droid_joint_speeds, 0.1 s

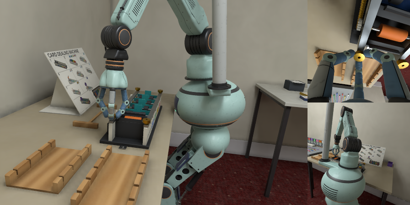R joints -53 34 107 -6 29 -105, 269 420 103, 1 11 -99, -96 29 3, 22, tips 0 -19 146, 17 11 146, -15 9 146. Torso joints 267. Base. Camera 61 1135 368, 9 -96 -28, -99 -12 7

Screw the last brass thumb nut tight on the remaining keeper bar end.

[0.00, 0.00, 0.00, 0.00, 0.00, 0.00, 0.80, 0.000, -0.024, 0.003, 0.015, 0.013, 0.002, -0.024, 0.012, 0.003, 0.000, 0.000, 0.000, 0.00]
